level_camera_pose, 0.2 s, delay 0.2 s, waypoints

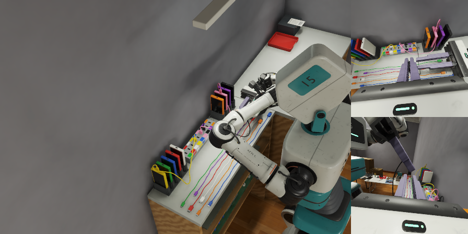R 161 1359 1273, -56 0 -83, -83 0 56, 19. L 140 1327 1243, -54 76 35, 55 0 83, 6. Base. Camera 1544, -8 72 69, 99 11 0
R540840568444500417417500556019 L535832561446576535555500583006 B500500500

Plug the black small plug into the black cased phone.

R540840568444501417417500556019 L535832561446577535555500583000 B500500474
